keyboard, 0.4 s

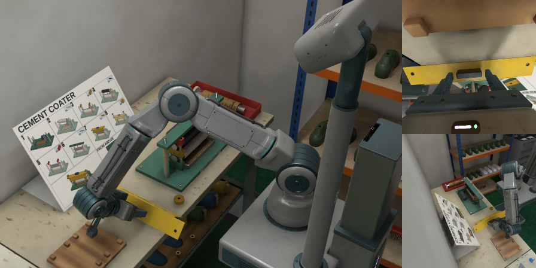R -202 1168 1114, 38 71 60, -84 0 54, 76. Base. Camera 1208, 0 62 78, 100 -1 0

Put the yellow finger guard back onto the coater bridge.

> d4 f7 w5
